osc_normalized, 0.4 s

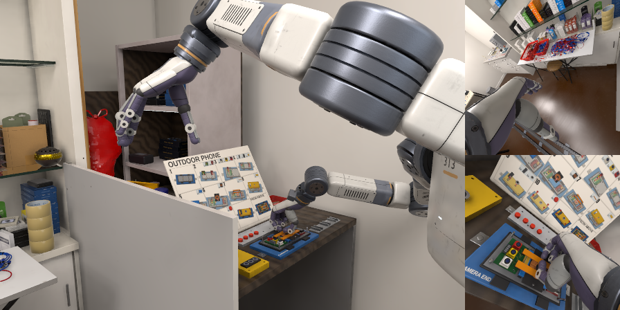R 323 -577 839, 1 -1 -100, 72 -69 1, 0, tips 18 36 103, 19 55 105, 6 43 72, -10 41 64, -22 39 58. L 616 -91 1226, 0 0 -100, -100 0 0, 96, tips 15 12 123, 21 -106 124, 4 -106 125, -13 -107 122, -28 -104 102. Base. Camera 498 531 1311, -1 -98 -18, -100 1 -1

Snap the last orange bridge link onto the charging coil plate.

[0.001, -0.001, -0.018, 0.000, 0.000, 0.000, 1.00, 0.000, 0.000, 0.000, 0.000, 0.000, 0.000, 0.000, 0.006, -0.006, 0.000, -0.002, -0.010, 0.000, 0.000, 0.000, 0.000, 0.000, 0.000, 0.000, 0.000, 0.000, -1.00, 0.000, 0.000, 0.000, 0.000, 0.000, 0.000, 0.000, 0.000, 0.000, 0.000, 0.000, 0.000, 0.000, 0.000, 0.000, 0.000, 0.000, 0.000]
